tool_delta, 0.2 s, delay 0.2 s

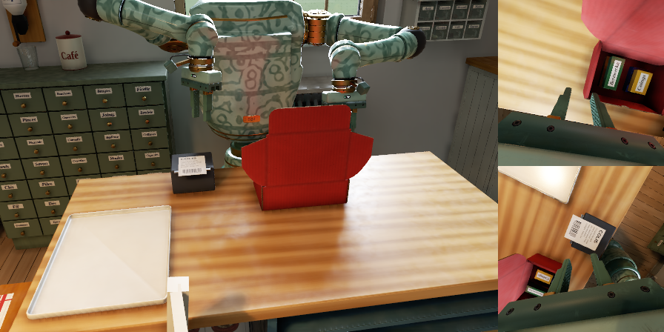R -134 372 1038, -5 100 -7, -72 1 69, 37. L 258 444 1058, 3 98 -20, -99 0 -15, 36. Base. Camera 593, -1 45 89, 100 2 0

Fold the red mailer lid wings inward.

R510448498515503428500 L540492473478512543500 B500500500
